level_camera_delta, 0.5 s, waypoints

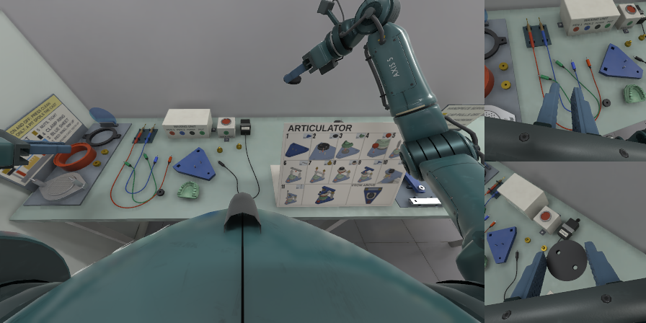R 158 227 518, -53 73 43, 63 0 78, 52. L -474 310 289, 29 71 64, 91 0 -42, 17. Base. Head 0 52. Camera 543, 0 79 62, 100 0 0

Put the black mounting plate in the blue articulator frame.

R500500500500500500489 L500500500 B479570499
